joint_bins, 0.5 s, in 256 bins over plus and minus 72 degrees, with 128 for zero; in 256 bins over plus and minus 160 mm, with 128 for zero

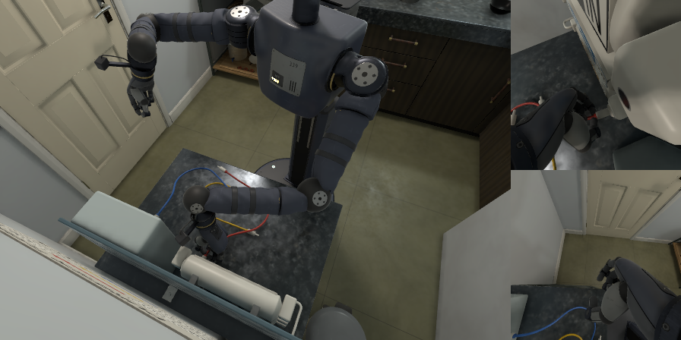R joints 83 59 -65 120 75 -112 156, 491 -275 255, 34 38 -86, -4 -91 -42, 20, tips 17 23 106, 17 71 108, 6 44 74, -10 40 66, -21 39 59. L joints 55 12 -54 73 27 -105 158, 642 118 43, 44 -27 -85, 28 -86 42, 0, tips 15 -41 105, 19 -57 107, 7 -45 62, -10 -43 55, -22 -42 51. Torso joints 717. Base. Camera 698 414 855, -40 -39 -83, -66 75 -4

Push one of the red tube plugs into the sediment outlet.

128 128 128 128 128 128 128 52 128 128 128 128 128 128 128 128 128 128 128 128 128 128 128 128 128 128 128 128 128 128 57 124 161 142 121 95 142 128 129 137 128 130 135 128 130 135 128 128 128 128
